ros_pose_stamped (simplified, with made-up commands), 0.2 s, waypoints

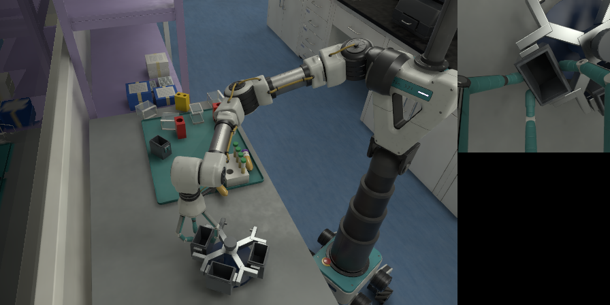R 658 -257 108, -2 3 -100, 49 87 2, 45, tips 0 -22 196, 45 21 200, -15 2 196. Base. Camera 1022 299 1054, -50 -56 -66, -75 66 1
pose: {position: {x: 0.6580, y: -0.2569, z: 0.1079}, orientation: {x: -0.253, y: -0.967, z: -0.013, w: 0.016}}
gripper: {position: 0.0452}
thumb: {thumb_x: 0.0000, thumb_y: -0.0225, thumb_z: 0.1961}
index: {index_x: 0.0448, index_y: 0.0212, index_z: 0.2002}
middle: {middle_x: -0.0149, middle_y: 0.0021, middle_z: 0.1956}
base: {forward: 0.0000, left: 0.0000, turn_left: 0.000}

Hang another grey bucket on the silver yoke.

pose: {position: {x: 0.6575, y: -0.2568, z: 0.1000}, orientation: {x: -0.253, y: -0.967, z: -0.013, w: 0.016}}
gripper: {position: 0.0302}
thumb: {thumb_x: 0.0000, thumb_y: -0.0146, thumb_z: 0.1940}
index: {index_x: 0.0118, index_y: 0.0032, index_z: 0.1922}
middle: {middle_x: 0.0002, middle_y: 0.0050, middle_z: 0.1917}
